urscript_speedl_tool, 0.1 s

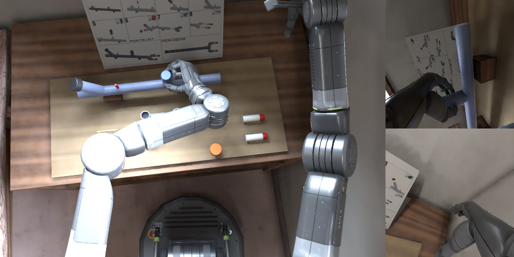R 264 744 479, 0 100 5, 10 -5 99, 96, tips 15 -12 123, 21 106 124, 4 106 125, -13 107 122, -28 104 102. L -69 891 349, -84 52 19, -21 1 -98, 27, tips 15 -24 124, 24 -66 126, 6 -67 125, -10 -43 56, -22 -42 51. Base. Camera 1019, 1 98 21, 100 -1 0

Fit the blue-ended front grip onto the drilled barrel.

speedl(in_tool([0.000, 0.000, 0.000, 0.00, 0.00, 0.00]), a=5) # right
rq_move(0) # right
set_thumb([0.000, 0.000, 0.000]) # right
set_index([0.000, 0.000, 0.000]) # right
set_middle([0.000, 0.000, 0.000]) # right
set_ring([0.000, 0.000, 0.000]) # right
set_little([0.000, 0.000, 0.000]) # right
speedl(in_tool([0.000, 0.000, 0.000, 0.00, 0.00, 0.00]), a=5) # left
rq_move(179) # left
set_thumb([-0.002, 0.014, 0.002]) # left
set_index([-0.002, -0.017, 0.003]) # left
set_middle([0.001, -0.017, 0.002]) # left
set_ring([0.000, 0.000, 0.000]) # left
set_little([0.000, 0.000, 0.000]) # left
set_base([0.000, 0.000, 0.00])
